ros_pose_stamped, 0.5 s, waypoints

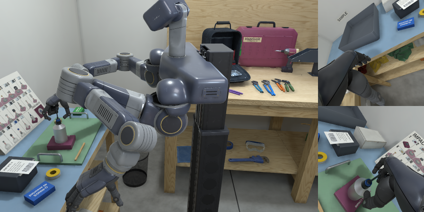R 549 -153 149, 4 14 -99, 91 40 9, 32, tips 15 15 113, 15 79 113, 7 44 68, -10 40 61, -22 40 55. L 296 407 183, 0 0 -100, -100 0 0, 96, tips 15 12 123, 21 -106 124, 4 -106 125, -13 -107 122, -28 -104 102. Base. Camera 180 924 699, -8 -90 -42, -100 9 1
right_pose: {position: {x: 0.5492, y: -0.1531, z: 0.1494}, orientation: {x: -0.545, y: -0.835, z: -0.069, w: 0.022}}
right_gripper: {position: 0.0318}
right_thumb: {thumb_x: 0.0155, thumb_y: 0.0149, thumb_z: 0.1126}
right_index: {index_x: 0.0153, index_y: 0.0795, index_z: 0.1129}
right_middle: {middle_x: 0.0065, middle_y: 0.0439, middle_z: 0.0685}
right_ring: {ring_x: -0.0099, ring_y: 0.0403, ring_z: 0.0612}
right_little: {little_x: -0.0218, little_y: 0.0403, little_z: 0.0552}
left_pose: {position: {x: 0.2958, y: 0.4066, z: 0.1827}, orientation: {x: 0.707, y: -0.707, z: -0.001, w: 0.000}}
left_gripper: {position: 0.0960}
left_thumb: {thumb_x: 0.0151, thumb_y: 0.0120, thumb_z: 0.1231}
left_index: {index_x: 0.0211, index_y: -0.1057, index_z: 0.1242}
left_middle: {middle_x: 0.0040, middle_y: -0.1062, middle_z: 0.1253}
left_ring: {ring_x: -0.0125, ring_y: -0.1069, ring_z: 0.1215}
left_little: {little_x: -0.0281, little_y: -0.1044, little_z: 0.1022}
base: {forward: 0.0000, left: 0.0000, turn_left: 0.000}

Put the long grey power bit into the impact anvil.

right_pose: {position: {x: 0.5494, y: -0.1523, z: 0.1567}, orientation: {x: -0.545, y: -0.835, z: -0.069, w: 0.022}}
right_gripper: {position: 0.0410}
right_thumb: {thumb_x: 0.0146, thumb_y: 0.0077, thumb_z: 0.1176}
right_index: {index_x: 0.0153, index_y: 0.0855, index_z: 0.1189}
right_middle: {middle_x: 0.0065, middle_y: 0.0437, middle_z: 0.0745}
right_ring: {ring_x: -0.0099, ring_y: 0.0400, ring_z: 0.0645}
right_little: {little_x: -0.0216, little_y: 0.0394, little_z: 0.0586}
left_pose: {position: {x: 0.2958, y: 0.4068, z: 0.1826}, orientation: {x: 0.707, y: -0.707, z: -0.001, w: 0.000}}
base: {forward: -0.0001, left: 0.0000, turn_left: 0.000}
